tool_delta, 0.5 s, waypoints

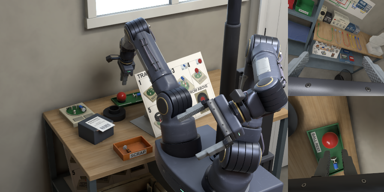R -106 1048 2175, -13 96 25, -31 -28 91, 23. L 118 653 1031, -88 45 -14, -34 -40 85, 110. Base. Camera 1172, 0 46 89, 100 0 0

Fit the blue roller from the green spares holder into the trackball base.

R409491556504499485500 L500500499500500500500 B500500500
